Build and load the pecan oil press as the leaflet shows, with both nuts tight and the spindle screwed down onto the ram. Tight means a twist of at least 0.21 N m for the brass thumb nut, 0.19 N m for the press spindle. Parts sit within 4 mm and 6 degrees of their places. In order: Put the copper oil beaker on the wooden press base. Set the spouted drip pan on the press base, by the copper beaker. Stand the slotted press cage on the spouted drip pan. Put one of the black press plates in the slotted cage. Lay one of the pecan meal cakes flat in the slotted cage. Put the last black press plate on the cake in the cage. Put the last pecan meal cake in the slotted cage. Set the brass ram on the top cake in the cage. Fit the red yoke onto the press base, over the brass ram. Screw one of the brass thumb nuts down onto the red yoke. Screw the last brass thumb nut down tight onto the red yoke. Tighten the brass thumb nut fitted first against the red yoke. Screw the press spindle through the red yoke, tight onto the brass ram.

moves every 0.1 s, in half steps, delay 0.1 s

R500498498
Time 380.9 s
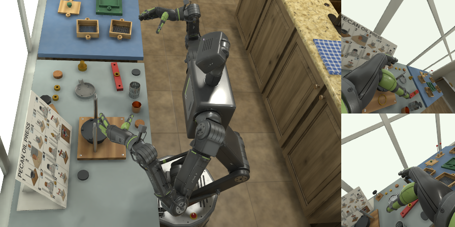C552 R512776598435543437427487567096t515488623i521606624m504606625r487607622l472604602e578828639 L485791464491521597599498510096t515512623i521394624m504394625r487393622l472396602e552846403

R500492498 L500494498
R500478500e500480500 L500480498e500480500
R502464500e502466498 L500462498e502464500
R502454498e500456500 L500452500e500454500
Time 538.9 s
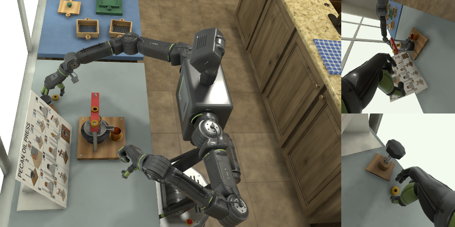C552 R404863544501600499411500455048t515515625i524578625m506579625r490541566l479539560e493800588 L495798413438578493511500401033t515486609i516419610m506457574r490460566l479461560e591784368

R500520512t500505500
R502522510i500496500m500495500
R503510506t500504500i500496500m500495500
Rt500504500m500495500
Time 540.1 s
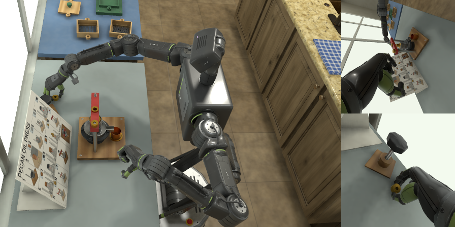C552 R404867545501600499411500455027t515524624i524566626m506566626r490541566l479539560e493802588 L495798413438578493511500401033t515486609i516419610m506457574r490460566l479461560e591784368

Rt500501500i500498500m500499500
R502490502t500506499i500497499m500497499
R502480502t501510498i499496498m500496498r500500497l500500497
R504466499500492500500t501506499i499497499m500498499
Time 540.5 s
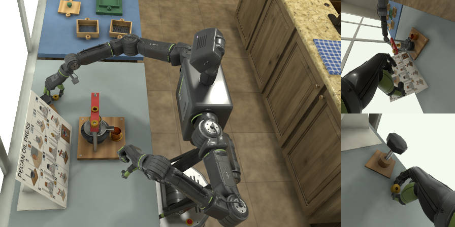C552 R404865545501600499411500455024t515525624i524564625m506565625r490541565l479539559e493802588 L495798413438578493511500401033t515486609i516419610m506457574r490460566l479461560e591784368

R508458497500478500500t501506499r500500497
R517448491500470500500t501507499i500496499m500498500r500500497l501501498e502478510
R532440483500466500500t501508498i500495498m500497499l501501498e505472519
R546430472500464500500t501509498i499494498m500496498r500500497l501501498
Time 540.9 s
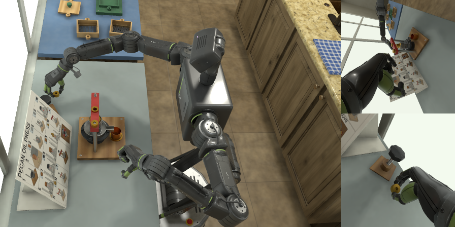C552 R408855543500600499422500438023t515526624i524564625m506565625r490541561l479540555e494797591 L495798413438578493511500401033t515486609i516419610m506457574r490460566l479461560e591784368

R557426466500466500500t501510497r500501497l500500498
R563424462500466500500t501511498m500496499l500500498
R566426459500466500500r500501497l500500498
R564430459500466498500l500501498
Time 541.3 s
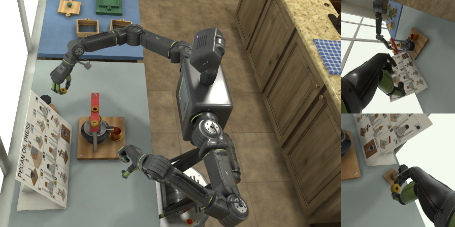C552 R421839535500600500440500420023t515526624i523564625m506564625r490541558l479540553e496792597 L495798413438578493511500401033t515486609i516419610m506457574r490460566l479461560e591784368

R563432462500466498500
R563434462498464498500e501476504
R563434462498462498500r500501499l500501499e495474497
R561434462500462498500e495476493
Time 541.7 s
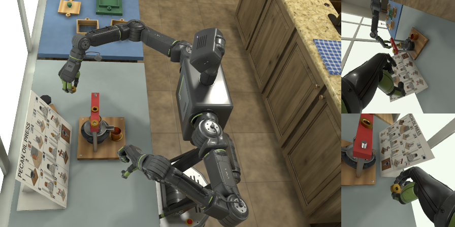C552 R434825526500600499464500407023t515526624i523564625m506564625r490542556l478542551e497787599 L495798413438578493511500401033t515486609i516419610m506457574r490460566l479461560e591784368

R561432462500464500500e492474487
R565432461500466500500
R568430459500466500500
R566440459500466498500
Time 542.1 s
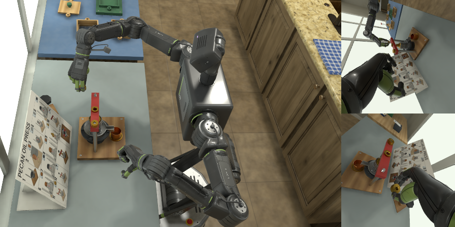C552 R448810517500600500491500400023t515526624i523564625m506564625r490543556l478542551e495781596 L495798413438578493511500401033t515486609i516419610m506457574r490460566l479461560e591784368

R559450464500464498500
R546470472500464500500
R535490480500464500500
R523508490500470498500
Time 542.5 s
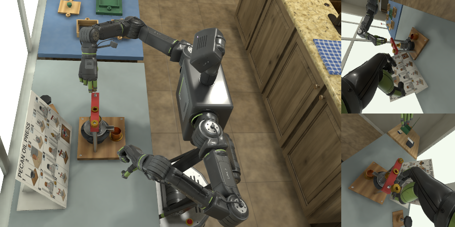C552 R458803510500600500518500402023t515526624i523564625m506564625r490543556l478542551e492779591 L495798412438578493511500401033t515486609i516419610m506457574r490460566l479461560e591784368

R510516498500478498500
R504514501498486500500
hold
R502498502500500500500
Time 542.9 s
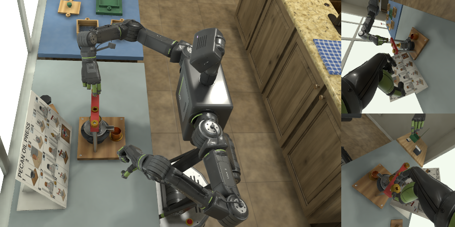C552 R459806510500600499529499404023t515526624i523564625m506564625r490543556l478542551e492782589 L495798413438578493511500401033t515486609i516419610m506457574r490460566l479461560e591784368

hold
hold
R501502504
R503506504500500502500
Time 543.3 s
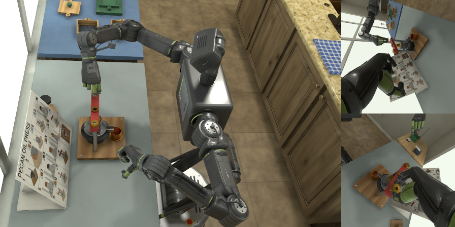C552 R459806510500600499529499404023t515526624i523564625m506564625r490543556l478542551e491782589 L495798412438578493511500401033t515486609i516419610m506457574r490460566l479461560e591784368

R504508501
R504508501500500502500e500498502
R502510502e500498502 Le498500500
R502510502500500502500
